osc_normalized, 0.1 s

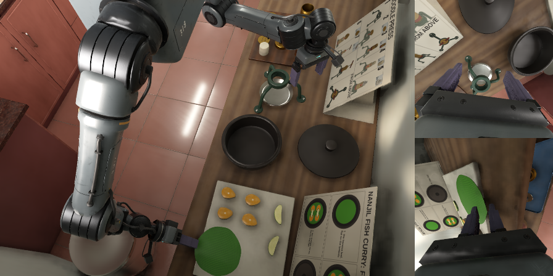R 134 -457 31, 76 1 -64, -64 -1 -76, 24. L 390 157 242, 0 -12 -99, -72 -69 8, 94. Base. Camera 337 -529 1120, -22 39 -90, 95 28 -11

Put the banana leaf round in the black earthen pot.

[0.000, 0.000, -0.003, 0.000, 0.000, 0.000, 0.48, 0.000, 0.000, 0.000, 0.000, 0.000, 0.000, -1.00, 0.000, 0.000, 0.000]
